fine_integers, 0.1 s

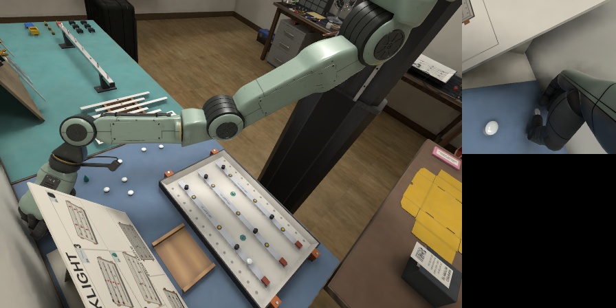R 746 -331 805, 14 -16 -98, 88 48 4, 11, tips 22 35 129, 23 78 131, 8 52 89, -13 48 80. Base. Camera 775 105 1469, -63 -32 -70, -63 74 23
74647,-33095,80516,15091,25204,-1055,1142,2249,3475,12884,2317,7819,13078,797,5233,8917,-1324,4841,7950,0,0,0

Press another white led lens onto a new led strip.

74658,-33110,79800,15075,25179,-1055,452,2245,3936,12885,2414,7349,13074,795,5241,8935,-1323,4840,7960,-12,0,2
